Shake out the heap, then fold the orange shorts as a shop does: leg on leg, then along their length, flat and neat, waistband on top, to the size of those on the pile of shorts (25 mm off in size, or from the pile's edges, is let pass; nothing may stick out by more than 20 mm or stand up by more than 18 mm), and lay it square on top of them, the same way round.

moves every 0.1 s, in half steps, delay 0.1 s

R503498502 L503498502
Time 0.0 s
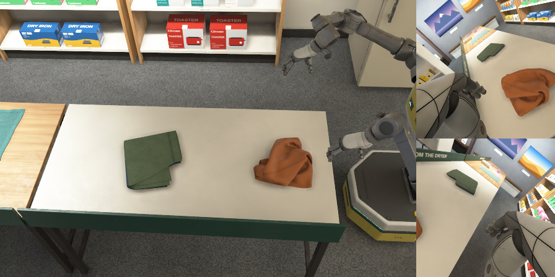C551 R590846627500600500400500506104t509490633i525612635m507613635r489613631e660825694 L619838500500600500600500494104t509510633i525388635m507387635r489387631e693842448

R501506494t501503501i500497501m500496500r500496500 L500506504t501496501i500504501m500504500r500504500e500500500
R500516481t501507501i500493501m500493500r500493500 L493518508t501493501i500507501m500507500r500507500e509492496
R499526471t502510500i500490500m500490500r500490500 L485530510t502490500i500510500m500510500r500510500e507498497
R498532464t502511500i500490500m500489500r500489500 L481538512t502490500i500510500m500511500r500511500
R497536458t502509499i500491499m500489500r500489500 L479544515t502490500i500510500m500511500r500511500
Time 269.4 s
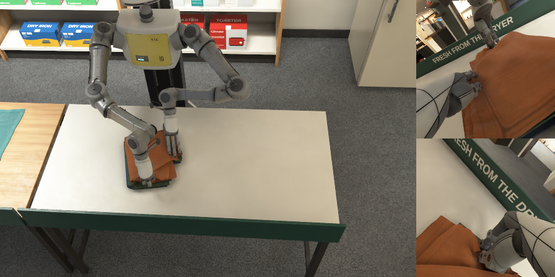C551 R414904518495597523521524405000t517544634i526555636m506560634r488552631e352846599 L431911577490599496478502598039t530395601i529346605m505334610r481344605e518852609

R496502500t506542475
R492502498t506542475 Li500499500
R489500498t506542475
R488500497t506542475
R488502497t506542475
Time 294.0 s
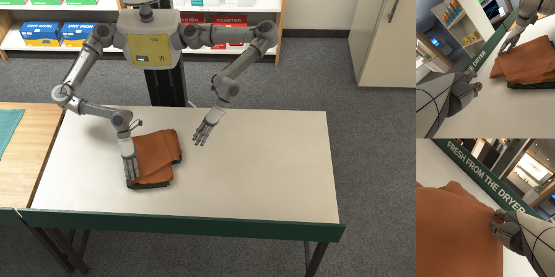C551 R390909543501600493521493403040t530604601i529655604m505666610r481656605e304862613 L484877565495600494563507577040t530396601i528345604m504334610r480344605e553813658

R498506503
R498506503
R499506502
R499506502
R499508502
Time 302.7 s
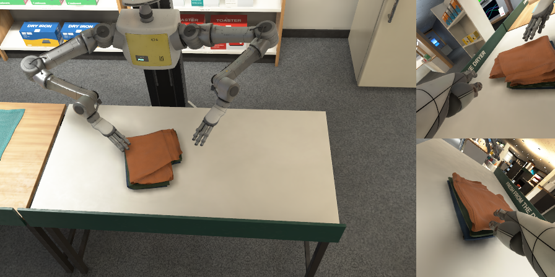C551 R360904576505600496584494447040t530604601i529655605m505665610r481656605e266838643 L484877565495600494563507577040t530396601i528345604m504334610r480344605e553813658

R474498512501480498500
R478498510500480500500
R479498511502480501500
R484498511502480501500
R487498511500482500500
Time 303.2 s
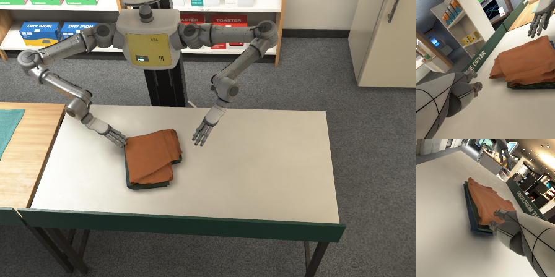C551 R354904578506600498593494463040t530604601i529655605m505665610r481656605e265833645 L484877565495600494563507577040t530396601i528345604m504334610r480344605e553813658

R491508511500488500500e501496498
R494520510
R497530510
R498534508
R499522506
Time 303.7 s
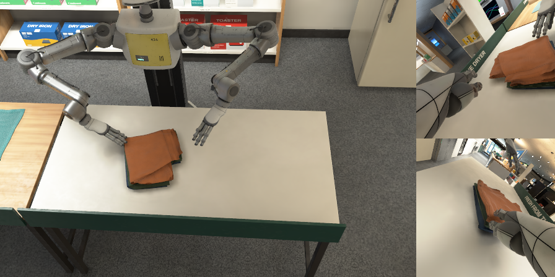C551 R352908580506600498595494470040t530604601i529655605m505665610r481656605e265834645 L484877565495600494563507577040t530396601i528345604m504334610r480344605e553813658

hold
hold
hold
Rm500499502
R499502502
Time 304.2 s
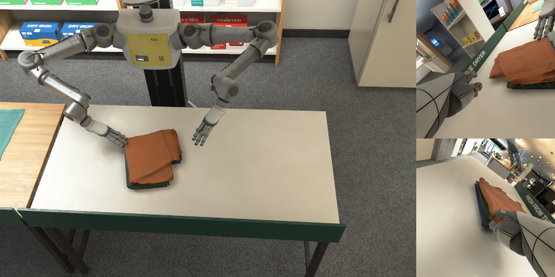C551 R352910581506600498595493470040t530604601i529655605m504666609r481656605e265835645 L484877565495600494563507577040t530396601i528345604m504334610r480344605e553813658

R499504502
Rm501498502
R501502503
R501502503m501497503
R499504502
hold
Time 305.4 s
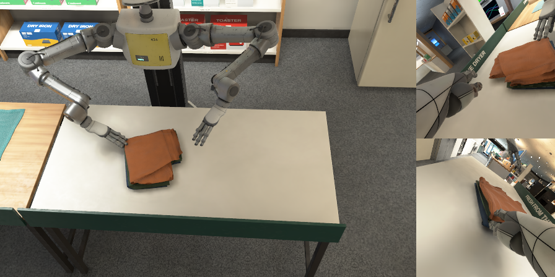C551 R352911580507600498595493470040t530604601i528655604m504667609r481656605e265836645 L484877565495600494563507577040t530396601i528345604m504334610r480344605e553813658

Rm502496505
R499488502i501499500
R501472503m502495505
R502460504502498504500
R502456504i500501500m500499501
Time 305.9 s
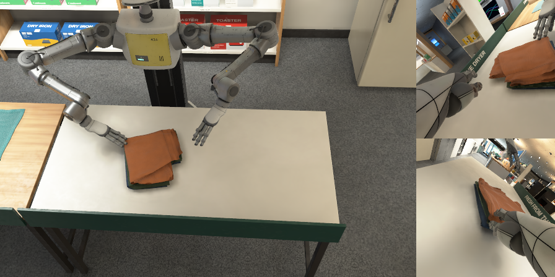C551 R352908581506600498595493470038t530604601i529654605m506663613r481656605e264833646 L484878565495600494563507577040t530396601i528345604m504334610r480344605e553813658

R510462503m499503497
R520474505499502502500
R540484508499504502500m499503497
R558488512502506501500
R576490513502506501500
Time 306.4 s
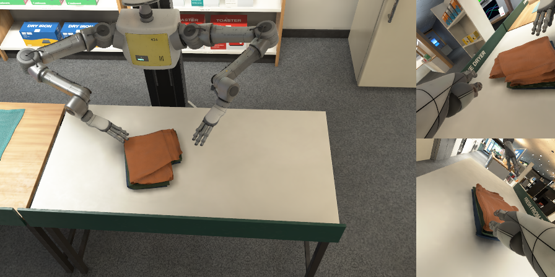C551 R357901581505600498595495469040t530604601i529655605m505665611r481656605e265831644 L484877565495600494563507577040t530396601i528345604m504334610r480344605e553813658

R588492514500506500500
R592494511499506502500e543522442
R589494512500506500500
R582498508498504499500
R576500506498502499500
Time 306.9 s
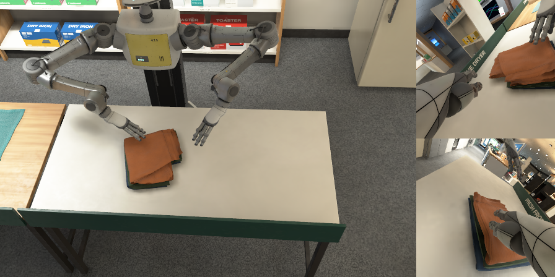C551 R379899584503600499593497463040t530604601i529655605m505666610r481656605e275836631 L484878565495600494563507577040t530396601i528345604m504334610r480344605e553813658

R569504507
R565506504
R562508502
R556508501
R548508501
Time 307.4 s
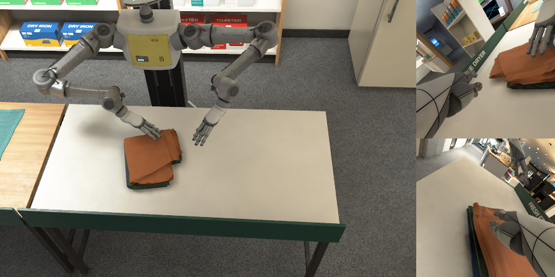C551 R397901585503600499593497462040t530604601i529655605m505666610r481656605e288844620 L484878565495600494563507577040t530396601i528345604m504334610r480344605e553813658

R541508502
R529506502
hold
R501498503
hold
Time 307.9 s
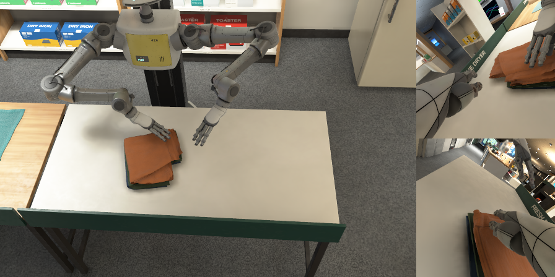C551 R407903585503600499593497462040t530604601i529655605m505666610r481656605e295848615 L484878565495600494563507577040t530396601i528345604m504334610r480344605e553813658

hold
hold
R497494510
R494490517501500503500
R492488525502500504500
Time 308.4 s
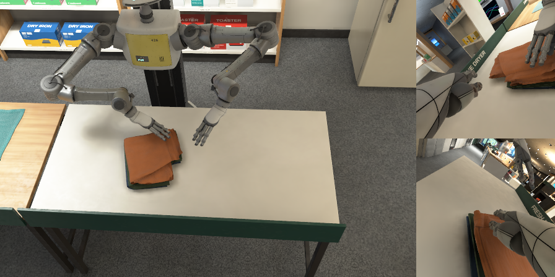C551 R406902587503600499593497462040t530604601i529655605m505666610r481656605e295847615 L484878565495600494563507577040t530396601i528345604m504334610r480344605e553813658

R492490528502500504500
R492492528501500505500
R493494531501500505500
R493498531501502505500
R494502529502502504500
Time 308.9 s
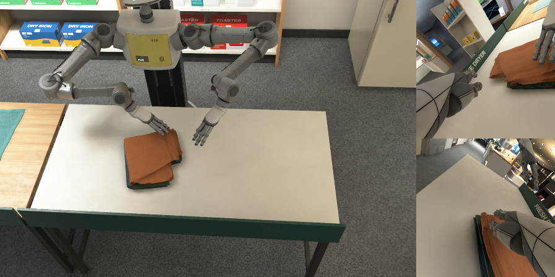C551 R405900593499600500593501462040t530604601i529655605m505666610r481656605e294846615 L484878565495600494563507577040t530396601i528345604m504334610r480344605e553813658

R495512527
R496520526
R498524522
R499522518
R499520513
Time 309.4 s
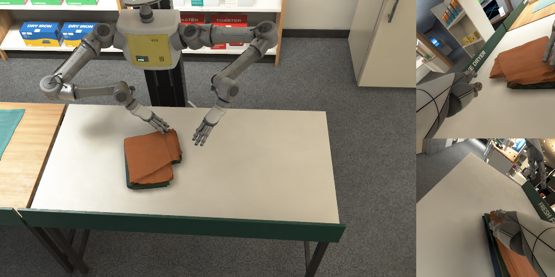C551 R404905599497600501592503461040t530604601i529655605m505666610r481656605e293851616 L484878565495600494563507577040t530396601i528345604m504334610r480344605e553813658

R498516511
R499510506
hold
hold
Rm500499500
hold
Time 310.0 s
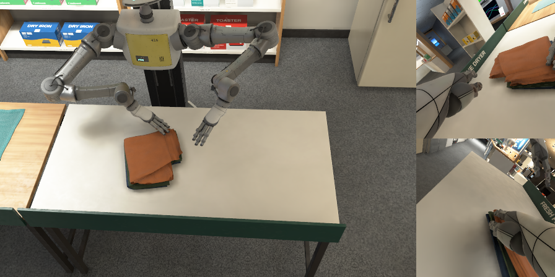C551 R404908601497600501592503461040t530604601i529655605m505666610r481656605e293853617 L484878565495600494563507577040t530396601i528345604m504334610r480344605e553813658

R498500503
R498502503
R499504502m500500501
R499504502
R499504502
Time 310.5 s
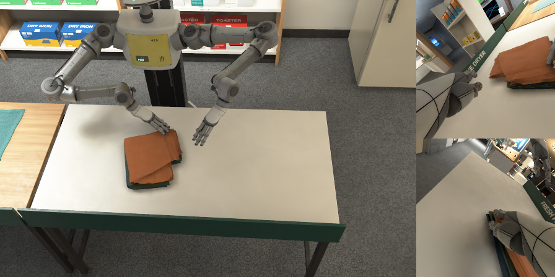C551 R404908601498600501592503461040t530604601i529655605m505666609r481656605e293853617 L484878565495600494563507577040t530396601i528345604m504334610r480344605e553813658

R499504502
Rm500499502
Rm500498502
hold
hold
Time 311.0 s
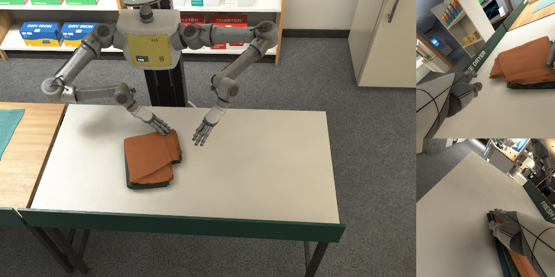C551 R404909601498600501592502461040t530604601i529655605m505666610r481656605e293854617 L484877565495600494563508577040t530396601i528345604m504334610r480344605e553813658

hold
Rm500498502
R501500503501498503500
R502502504
R505502503m500498503
R507502504m501498503
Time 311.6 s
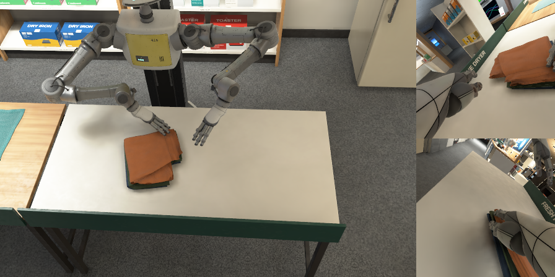C551 R404909601497600501592503462040t530604601i529655605m504666609r481656605e294854617 L484877565495600494563507577040t530396601i528345604m504334610r480344605e553813658

R507502504
R507502504501500503500m502497503
R507502504
R507502504
R507504504m503498502
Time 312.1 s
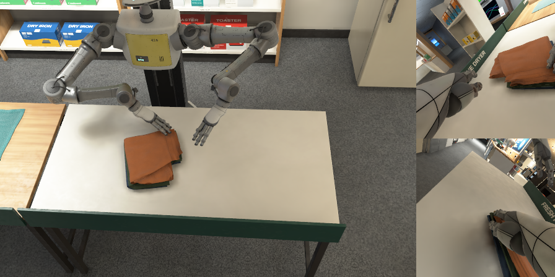C551 R406909601498600501592502462040t530604601i529655605m503665610r481656605e296855616 L484877565495600494563507577040t530396601i528345604m504334610r480344605e553813658

R506502506502498504500
R506502506
Rm504498502
hold
hold
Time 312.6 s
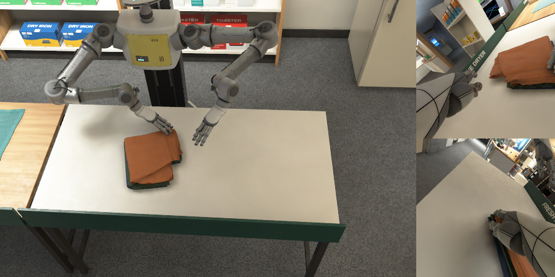C551 R408909601497600501592503462040t530604601i529655605m504666610r481656605e297856615 L484878565495600494563507577040t530396601i528345604m504334610r480344605e553813658

Rm504498503
R499498502500500500500
R499488502501498503500m504498503
R498474503
R500464504502498504500
R498464503
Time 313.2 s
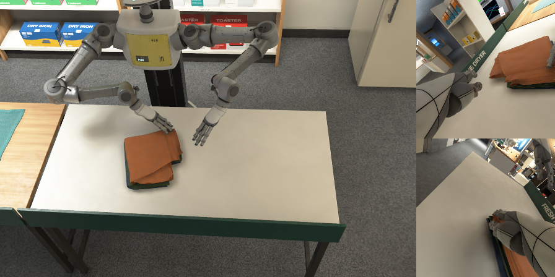C551 R408906601497600501592504462039t530604601i529655605m507664612r481656605e297853614 L484878565495600494563507577040t530396601i528345604m504334610r480344605e553813658

R498472496m499501499
R498484487502500501500m497502498
R499492474
R499494460
R499494448
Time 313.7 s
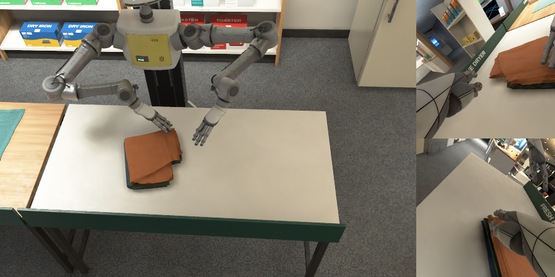C551 R408901596495600503592505462040t530604601i529655605m505666610r481656605e298846613 L484877565495600494563507577040t530396601i528345604m504334610r480344605e553813658

R499496443
R499498443
R499498448
R498498464
hold
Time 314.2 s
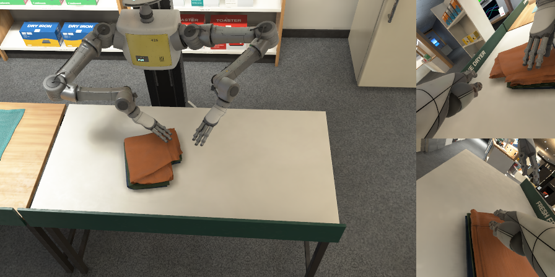C551 R408901582495600503593505462040t530604601i529655605m505666610r481656605e301844611 L484878565495600494563507577040t530396601i528345604m504334610r480344605e553813658

hold
R498498503
hold
hold
R499500490
R499500478498500499500
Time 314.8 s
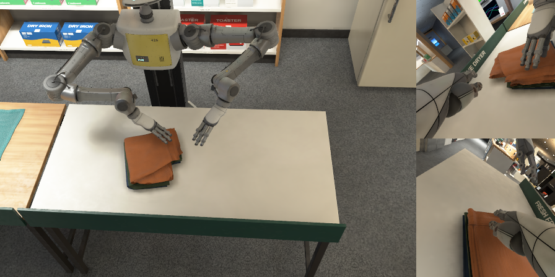C551 R408901582495600502592505462040t530604601i529655605m505666610r481656605e301844611 L484878565495600494563507577040t530396601i528345604m504334610r480344605e553813658

R501502472
R502506471498500499500
R502510473
R500514477498500499500
R499518483
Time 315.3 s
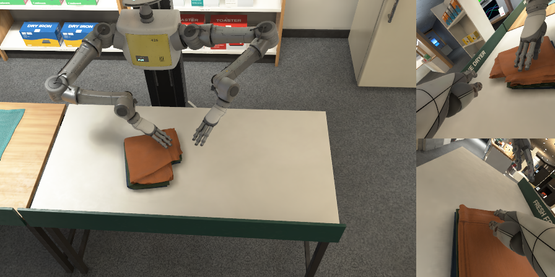C551 R409902575496600502593504462040t530604601i529655605m505666610r481656605e303844610 L484878565495600494563507577040t530396601i528345604m504334610r480344605e553813658

R499522490498500499500e505512499
R500524496e505512499
R500520500
R499512502
hold
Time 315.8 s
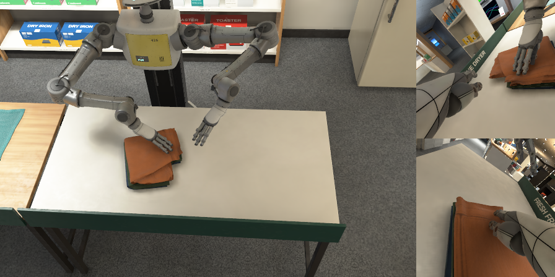C551 R409908572496600501593504462040t530604601i529655605m505666610r481656605e305847609 L484878565495600494563507577040t530396601i528345604m504334610r480344605e553813658

hold
Rm500499500
hold
R502500501
R503500502m500499501
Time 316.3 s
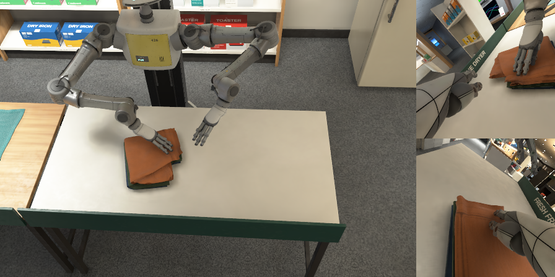C551 R409909572497600501593503462040t530604601i529655605m505666609r481656605e304848610 L484878565495600494563507577040t530396601i528345604m504334610r480344605e553813658

R505500503
R507500504500502500500
R509500505
R509500505
R510500503
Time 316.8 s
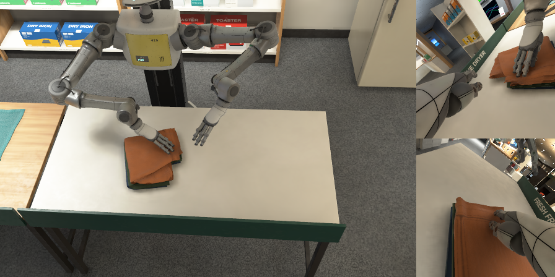C551 R412909572497600501592503461040t530604601i529655605m504665610r481656605e306849609 L484877565495600494563507577040t530396601i528345604m504334610r480344605e553813658

R510500503
R511500505m501500501
R510500506
R509498505
R507498504
